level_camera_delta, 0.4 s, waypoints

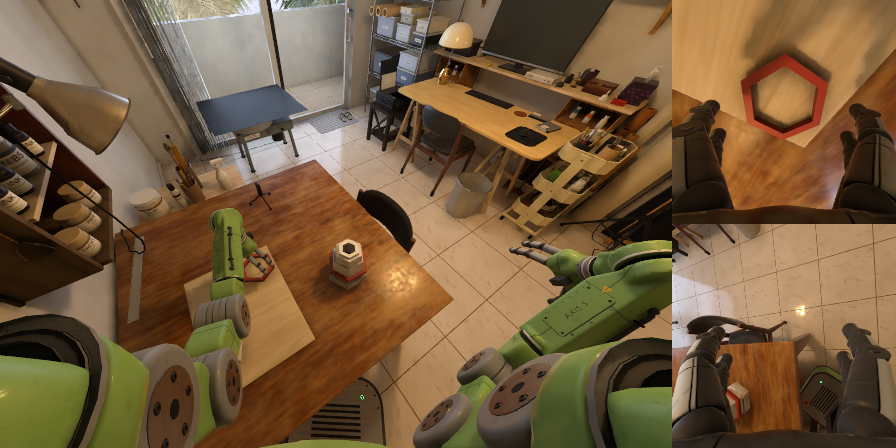R 532 534 270, 17 88 44, 45 33 -83, 126, tips 18 -74 147, 18 74 147, -18 74 147, -18 -74 147. L -331 784 449, 3 100 4, -87 1 49, 126, tips 19 79 143, 18 -79 144, -18 -79 144, -18 79 144. Base. Camera 861, 0 78 63, 100 0 0

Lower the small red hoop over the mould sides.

R500500500i500500500m500500500 L501555500501500501500t500500500i500499500m500500500r500500500 B500500500
